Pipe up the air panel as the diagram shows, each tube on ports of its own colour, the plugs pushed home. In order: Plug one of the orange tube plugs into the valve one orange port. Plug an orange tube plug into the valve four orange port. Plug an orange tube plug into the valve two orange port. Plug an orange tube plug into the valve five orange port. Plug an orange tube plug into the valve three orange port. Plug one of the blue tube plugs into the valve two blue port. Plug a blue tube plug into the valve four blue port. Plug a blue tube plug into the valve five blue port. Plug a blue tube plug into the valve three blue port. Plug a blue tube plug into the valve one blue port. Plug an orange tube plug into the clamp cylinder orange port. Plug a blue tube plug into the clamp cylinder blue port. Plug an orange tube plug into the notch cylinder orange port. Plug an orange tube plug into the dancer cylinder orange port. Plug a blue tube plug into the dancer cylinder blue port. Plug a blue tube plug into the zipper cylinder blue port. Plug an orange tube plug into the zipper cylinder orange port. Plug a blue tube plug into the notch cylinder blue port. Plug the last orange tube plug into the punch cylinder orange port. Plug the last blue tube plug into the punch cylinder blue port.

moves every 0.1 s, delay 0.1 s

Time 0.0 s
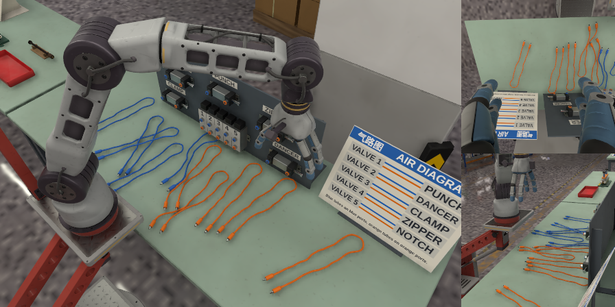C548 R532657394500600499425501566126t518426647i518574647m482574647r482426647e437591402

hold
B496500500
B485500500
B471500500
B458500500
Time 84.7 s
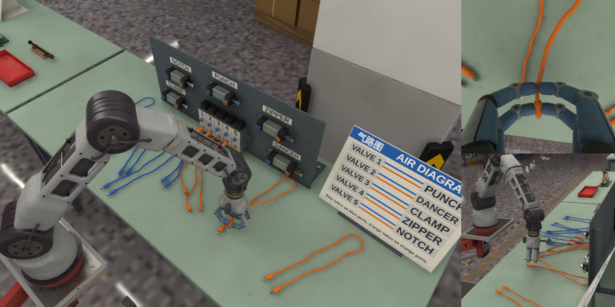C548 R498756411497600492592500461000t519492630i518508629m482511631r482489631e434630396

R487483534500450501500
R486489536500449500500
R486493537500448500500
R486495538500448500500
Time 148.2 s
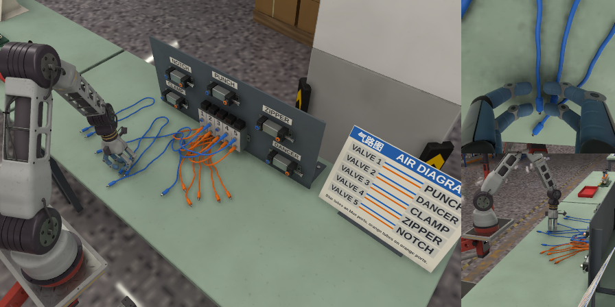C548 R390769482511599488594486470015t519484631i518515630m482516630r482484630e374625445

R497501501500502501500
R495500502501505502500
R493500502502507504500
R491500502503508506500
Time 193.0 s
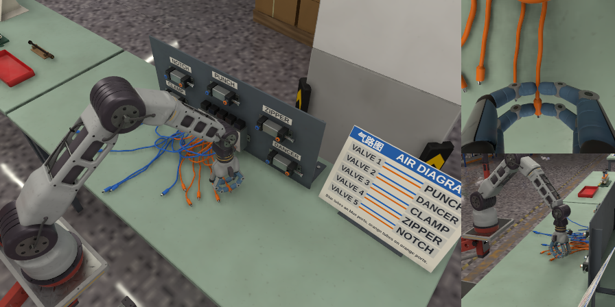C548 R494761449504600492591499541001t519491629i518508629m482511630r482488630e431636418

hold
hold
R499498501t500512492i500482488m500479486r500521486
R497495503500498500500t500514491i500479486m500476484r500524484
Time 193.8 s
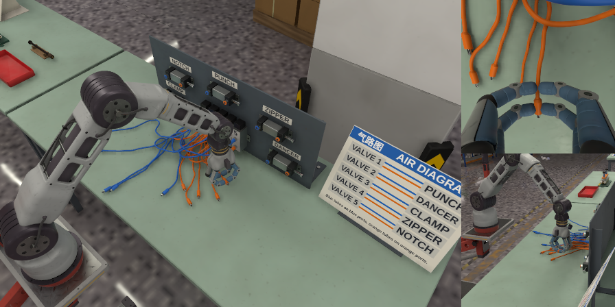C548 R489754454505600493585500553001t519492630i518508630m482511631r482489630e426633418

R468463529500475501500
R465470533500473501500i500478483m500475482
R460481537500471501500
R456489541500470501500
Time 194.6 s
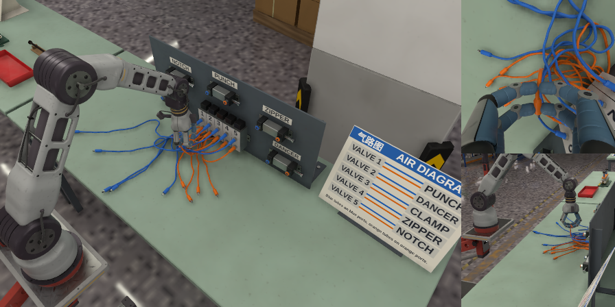C548 R455737487508600498514500599000t519493629i518508630m482510631r482488631e403621426

R453497544501469501500
R453498544500469501500
R455500544500470501500
R460503543501471501500
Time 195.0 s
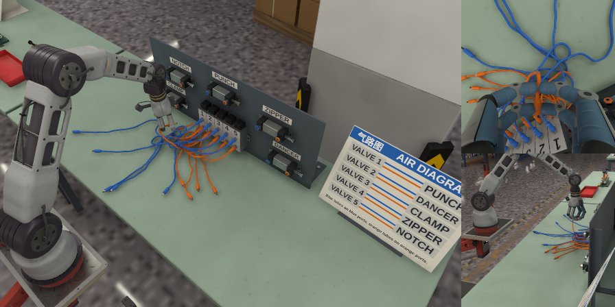C548 R432737509507600502462501593000t519492629i518509630m482510631r482488631e392623437

R469510540501474501500
R480518539501478501500
R492523536501483500500
R502525533501487500500
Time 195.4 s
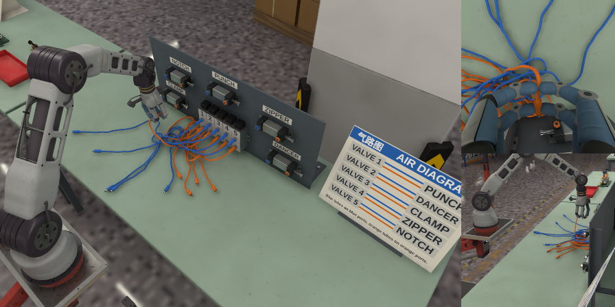C548 R423742525506600505435500576000t519493629i518509630m482510631r482488631e389629445

R509522528500492500500
R512516523500495500500
R511509516
R509505510
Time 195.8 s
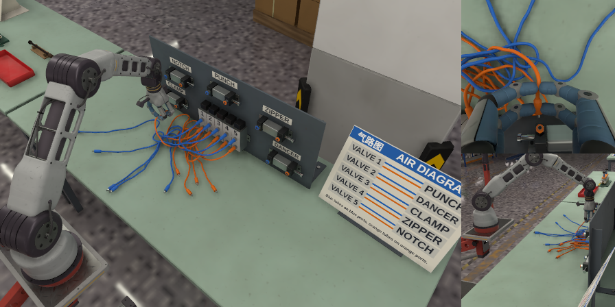C548 R427750536505600505427501568000t519493629i518509630m482510631r482488631e392641455

R505502505
R502500503
R500500501
hold
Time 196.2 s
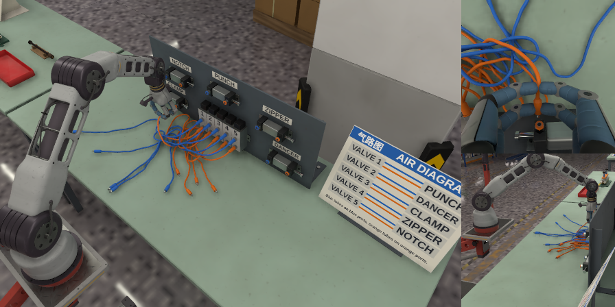C548 R429751538505600505427500568000t519493629i518509630m482510631r482488631e394645457

hold
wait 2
R501500502
R503500503500499501500
R505500505499499501500i500477483
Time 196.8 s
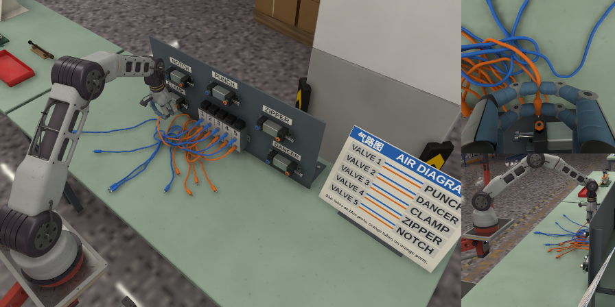C548 R429751539505600505427500568000t519493629i518509631m482510631r482488631e394645458

R507499507
R507500508
R506500507
R505500507
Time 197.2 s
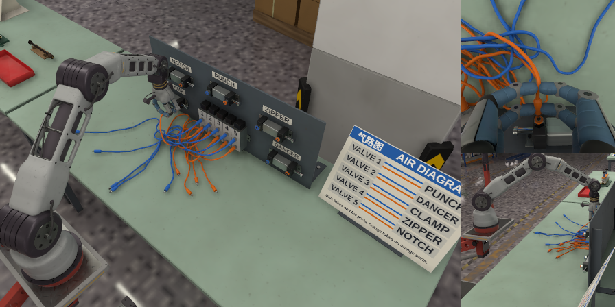C548 R432751541504600504426500567000t519493629i518509631m482510631r482488631e396649460

R505500506
R506500507
R506499507
R506499506
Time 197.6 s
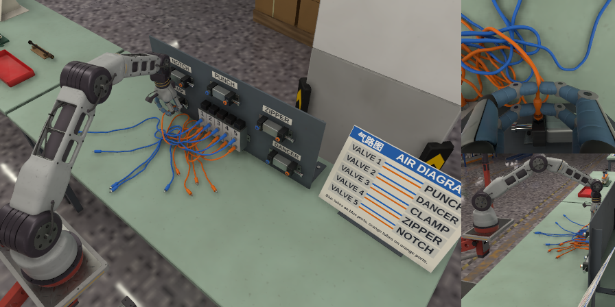C548 R433751543504600504426501567000t519493629i518509631m482510631r482488631e397651461

R505499506
hold
hold
R501499501
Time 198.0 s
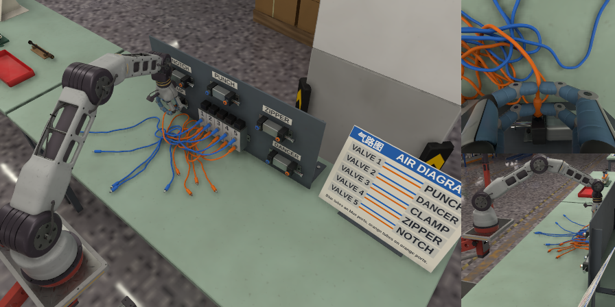C548 R434751544504600504426501567000t519493629i518509631m482510631r482488631e397652461

R500499500
R500499499
R499499499
hold
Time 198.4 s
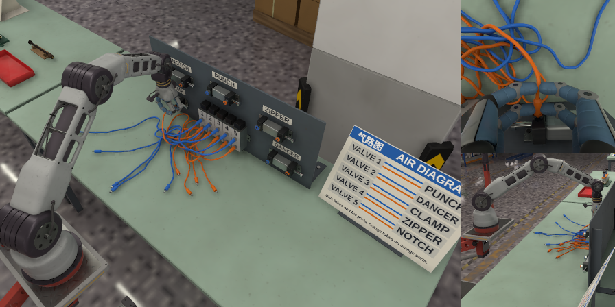C548 R434751544505600504426500567000t519493629i518509631m482510631r482488631e397652461

hold
Rt499512492i500479484m500478484r500523484
R500500500t499504497i500489492m500488492r500514492
Rt499495501i500502498m500500498r500501498
Rt500492502i500507500m500505500r500496500
R500500500t500492502i500508500m500505500
Rt500494501m500505500r500496500
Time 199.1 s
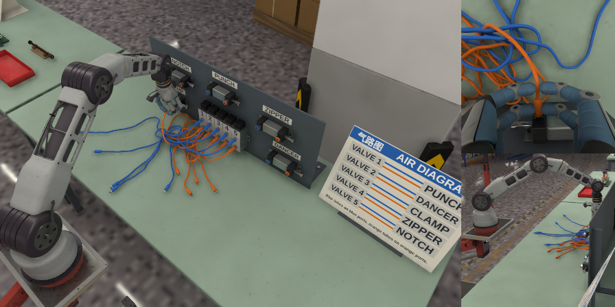C548 R434751544505600504426500567006t518489630i518510630m482512631r482487630e397652461

Rt500499500i500502500m500502500r500498500
Rr500499500
Rm500499500r500501500
hold
R500499500
hold
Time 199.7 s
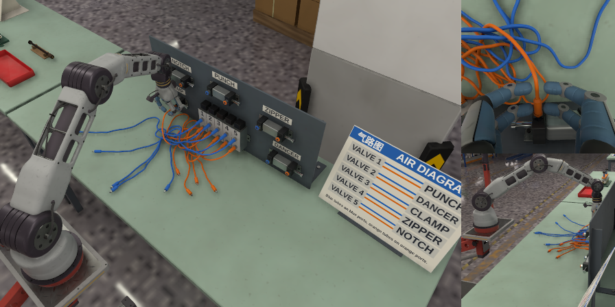C548 R434751544504600504426500567015t518485631i518516631m482515631r482485631e397652461

R499496499
R498493497500501501500
R494488493500504501500
R489484487500509500500
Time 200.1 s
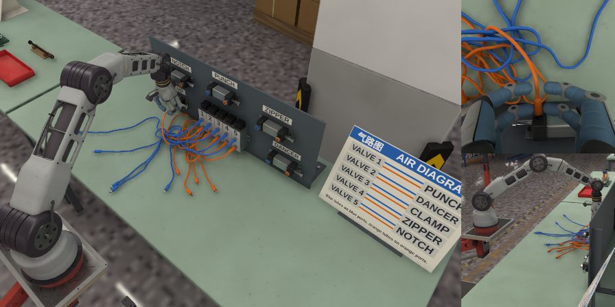C548 R433749543504600504427500568015t518485631i518516631m482515631r482485631e397650460

R482479481500515499500
R478478474499520500500
R476479470499525500500
R476482467500530500500
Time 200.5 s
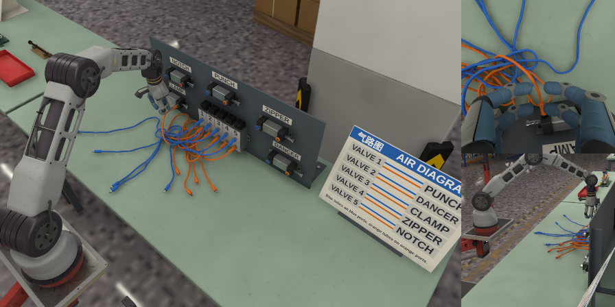C548 R426741535505600503442500582015t518485631i518516631m482515631r482485631e391638453

R477488463500536500500
R479495460499543500500
R479500459499547500500
R480502458499549500500
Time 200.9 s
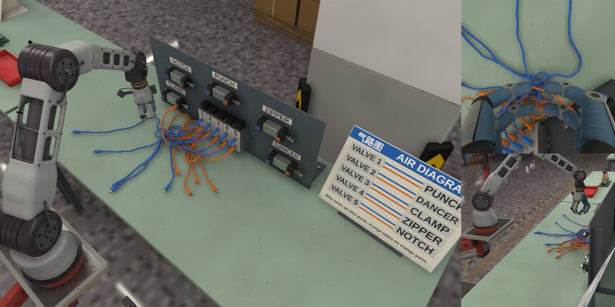C548 R416736519507600501493500600015t518485631i518516631m482515631r482485631e384625442

R481502457499550500500
R481503457499550500500
R481503457499550500500
R481503457499551500500
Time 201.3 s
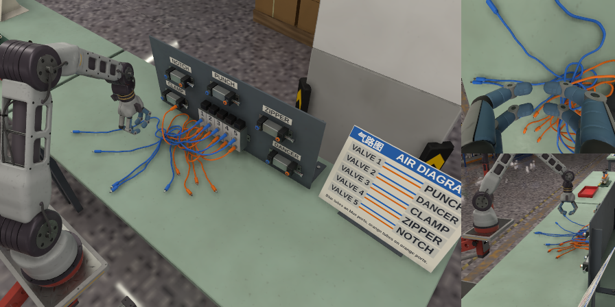C548 R406737498505600496570500572015t518485631i518516631m482515631r482485631e379615429

R481503457499551500500
R481503457498550500500
R482503457498550500500
R483503459499549500500
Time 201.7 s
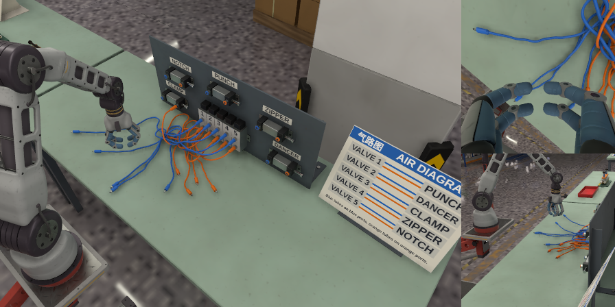C548 R398738482501600493599500513015t518485631i518516631m482515631r482485631e376610422

R484502463499543500500
R487502471499534500500
R492501480499523500500
R496501489500513500500
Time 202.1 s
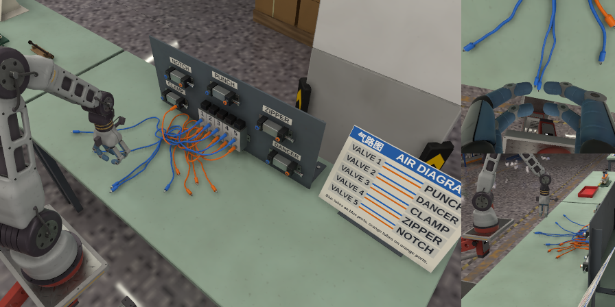C548 R391739466496600493587500451015t518485631i518516631m482515631r482485631e373606411

R498500496500505500500
hold
hold
hold
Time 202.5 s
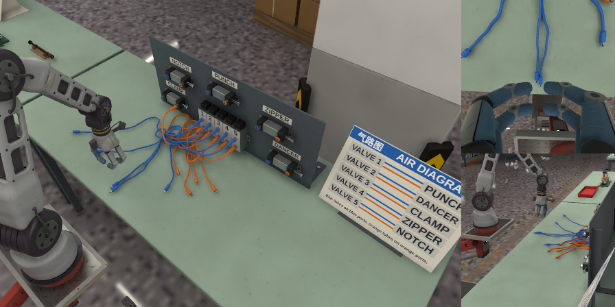C548 R390740463495600493581500441015t518485631i518516631m482515631r482485631e373605409

R500505501499501498500
R501513502498502495500
R501531504495503488500
R501546506493504482500
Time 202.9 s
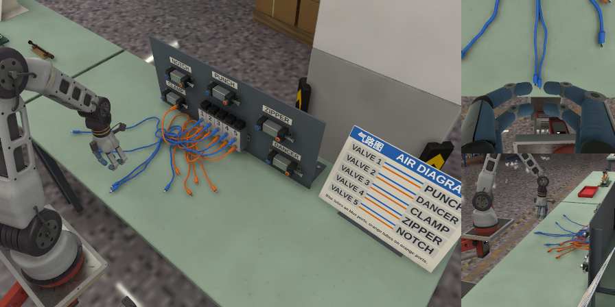C548 R390744464501600491579494439015t518485631i518516631m482515631r482485631e373606412

R500552506494503484500
R500548503496502489500
R500536501498501494500
R500523501
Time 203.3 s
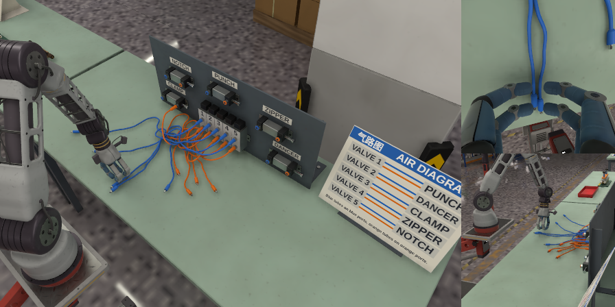C548 R391765465520596482573473437015t518485631i518516631m482515631r482485631e372618435

R500512500
R499505500
R498501501501501501500
R497501502501503502500
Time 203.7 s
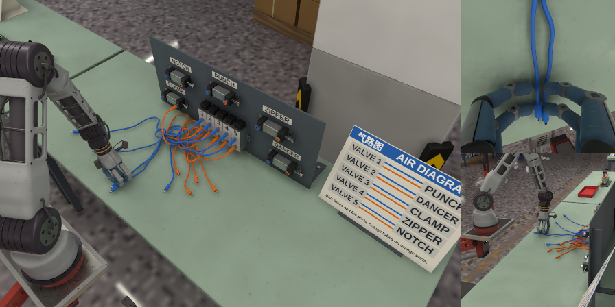C548 R391770466521596482573473437015t518485631i518516631m482515631r482485631e372622441

R495501503501506503500
R493501503502507505500
R493501503504507507500
R493501502505507508500
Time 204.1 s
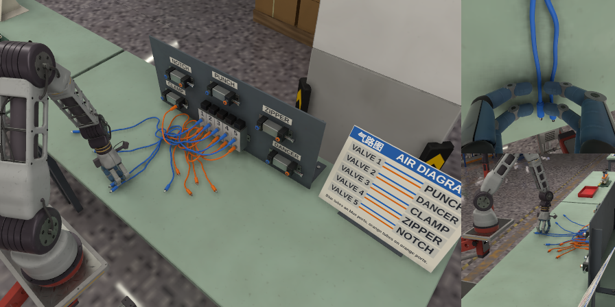C548 R388770467512598484568480429015t518485631i518516631m482515631r482485631e373622441

R493501501506507510500
R493500501507506511500
R494500500506505509500
R496501500504504506500
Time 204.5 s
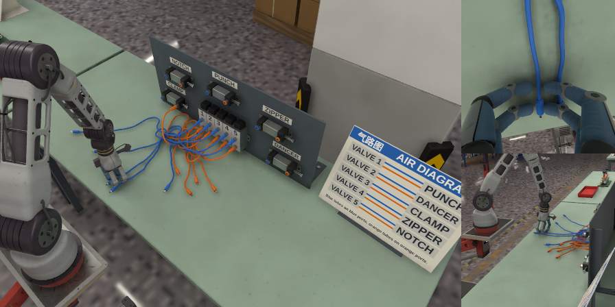C548 R384770468497600493563496422015t518485631i518516631m482515631r482485631e377620438

R500503500500502500500
R503504500497500496500
R503504501498500496500
Rm500502501
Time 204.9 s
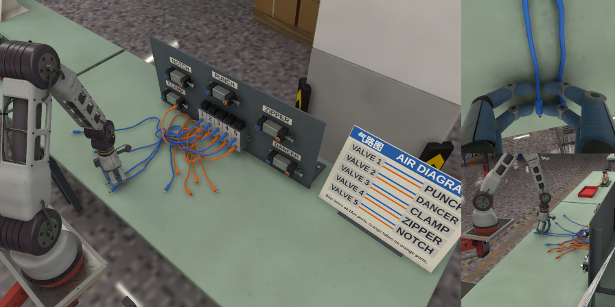C548 R385771468499600491561494421015t518485631i518516631m482514630r482485631e377621439

hold
hold
Rt500501500i500499500m500501501r500501500
Rt500505500i500495500m500497501r500505500
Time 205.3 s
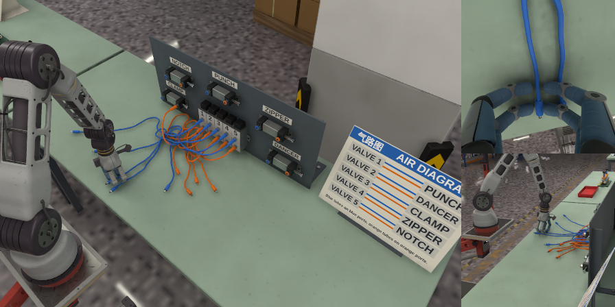C548 R385771468500600491561493421015t518485631i518516630m482514630r482485631e377621439

hold
Rt500500499i500499500m500500501r500501500
Rt500501498i500496497m500497498r500504497
Rt500505496i500491494m500491495r500510494
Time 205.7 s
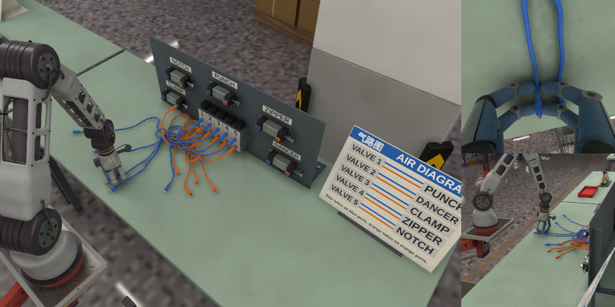C548 R385771468500600491561493421008t518488630i518512630m482513630r482488631e377621439

Rt500509496i500487493m500487493r500514492
hold
Rt500506497m500487494r500514492
Rt500507497i500490495m500486494r500515492
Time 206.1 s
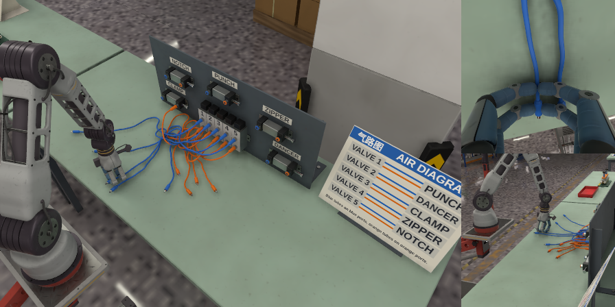C548 R385771468500600491561493421000t518491629i518508628m482512629r482488630e377621439

Rt500507496m500486493
R501502500r500516491
R501500500t500508496i500489494m500485493
R500494500
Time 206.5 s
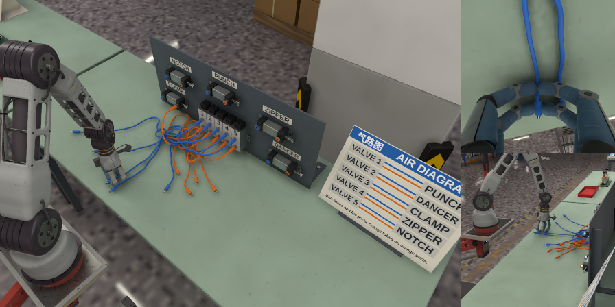C548 R385771468499600491561493421000t518492630i518508629m482512630r482488631e377621439

R499486500501501501500t500508495
R498477502501503502500i500488493m500484491r500517490
R498471505501505502500
R496469508502507503500
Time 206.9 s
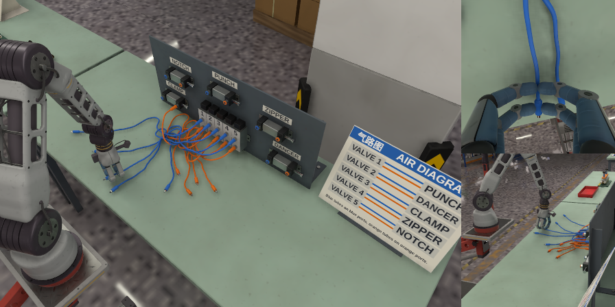C548 R385763469497600492559495419000t518492630i518508629m482512631r482488631e376617434

R495471509503508503500
R496480507502506503500
R497490504501503502500
R499497502
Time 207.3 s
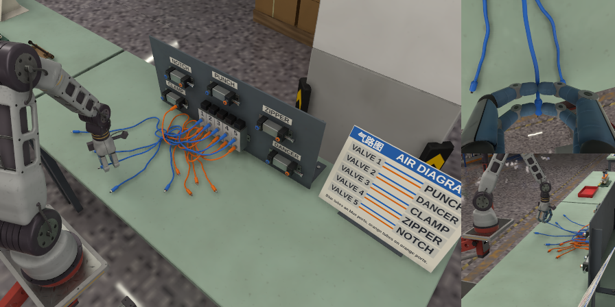C548 R383753472493600496551500414000t518492630i518508629m482512631r482489631e374611424

hold
R500500500
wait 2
R500499501500499500500
R501498504500495500500t500513491i500482488m500478485r500523485
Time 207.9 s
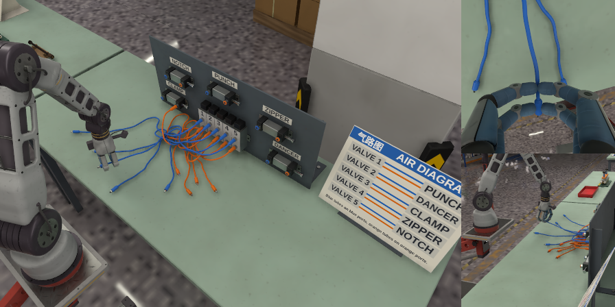C548 R382752472493600496550500414000t518492630i518508629m482512631r482489631e374611424

R503495512500485500500t500514490i500480486m500475483r500525482
R505491519500474500500t500515489i500479485m500475482r500526481
R506487527500462500500
R507484534501454500500m500474482
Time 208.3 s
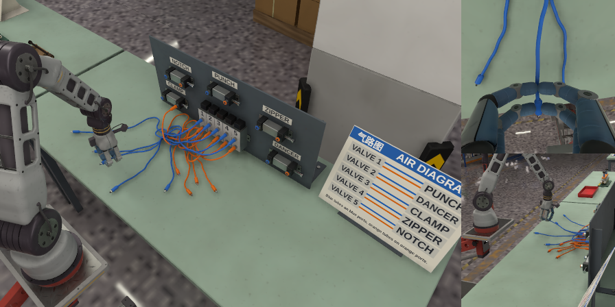C548 R384750477494600495568500427000t518492630i518507629m482512631r482489632e374612425

R509483537501450500500
R509483537501448500500
R509485537501448500500i500478484r500527480
R508487536501448500500
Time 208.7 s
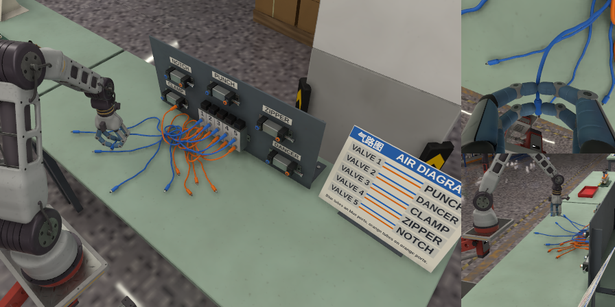C548 R388742492499600492600500492000t518493631i518507629m482511631r482488632e373614430

R508492536501448500500t500515488
R508495535501448500500
R509496534501448500500
R508496534501447501500
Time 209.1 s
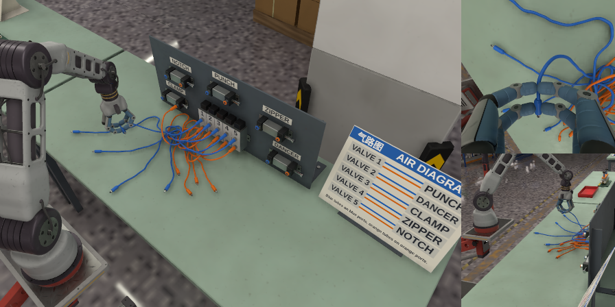C548 R392738510505600495569500572000t518492631i518507630m482511631r482488632e374620439

R508497534500447501500
R509498534501448501500
R509500533501449501500t500513491i500482486m500474481r500528480
R510503533501451500500
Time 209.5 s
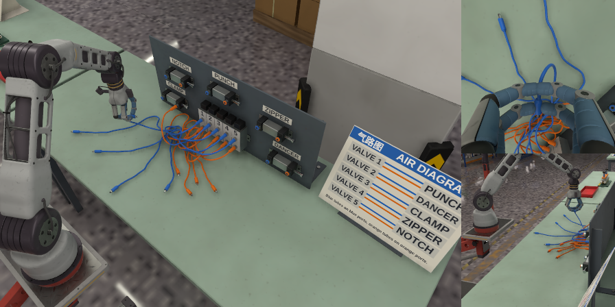C548 R396737525506600500497500600000t518496628i518504628m482512632r482489632e376627446

R513510534501457500500m500473480
R516516533501463500500r500527480
R518522532500470500500i500481486
R518524531500477500500
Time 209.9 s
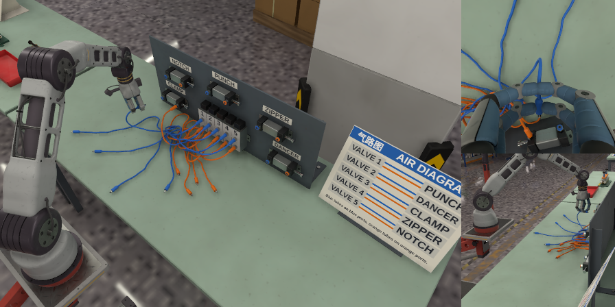C548 R401741537505600503445500583000t518495629i518505628m482512633r482490632e379635454

R518521527501485501500t500511492i500483488m500474481r500524483
R517515522501491500500t500506495i500489493m500479487r500519488
R513509516501496500500t500502497i500495496m500485491r500514492
R509506511500498500500
